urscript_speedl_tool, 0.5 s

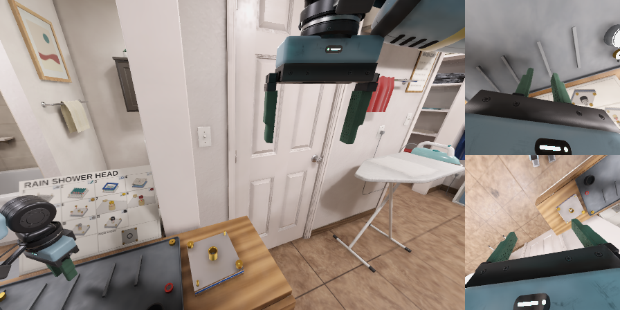R 117 58 235, 0 100 0, -100 0 3, 110. L -468 462 283, 0 100 0, -97 0 23, 36. Base. Camera 545, 0 36 93, 100 0 0

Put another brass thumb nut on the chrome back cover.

speedl(in_tool([0.000, 0.000, 0.000, 0.00, 0.00, 0.00]), a=5) # right
rq_move(0) # right
speedl(in_tool([0.082, 0.259, 0.003, 0.00, 0.00, -1.32]), a=5) # left
rq_move(171) # left
set_base([0.000, 0.000, 0.000])
